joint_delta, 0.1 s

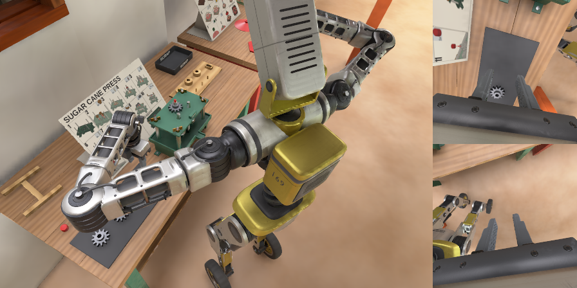R joints 132 77 -113 123 -73 100 20, 331 -320 307, 0 0 -100, 43 -90 0, 30. L joints 78 86 -87 127 -96 83 -19, 320 346 157, 0 0 -100, -87 -50 0, 42. Torso joints 453. Base. Camera -267 455 975, 49 -38 -79, -56 -83 5

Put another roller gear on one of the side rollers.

L458576475492475435477500 B500500500
